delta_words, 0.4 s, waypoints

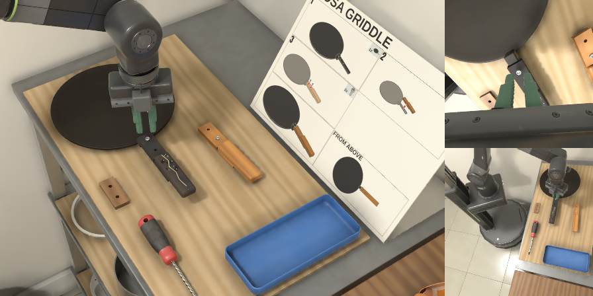R -145 908 905, 0 100 1, 99 0 12, 14. Camera 996, 0 73 68, 100 0 0

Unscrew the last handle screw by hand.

R left 1 down 2 cw 45
